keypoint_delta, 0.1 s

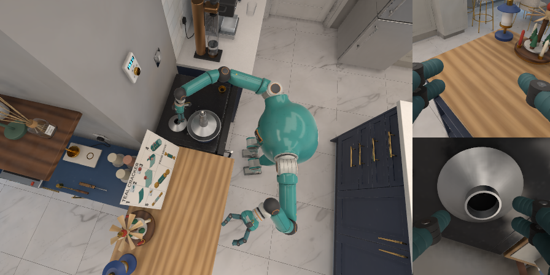R -225 1167 558, -20 97 -15, 39 -6 -92, 62, tips 0 -40 145, 12 39 147, -12 39 147. L 85 976 -140, -80 32 -51, -54 1 84, 74, tips 0 46 146, 12 -45 146, -12 -45 147. Base. Camera 2135, -3 95 33, 100 3 0

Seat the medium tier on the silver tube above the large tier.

R498503499497500503501500495t500500500i500500500m500500500 L500500500497500504502500496t500500500i500499500m500500500
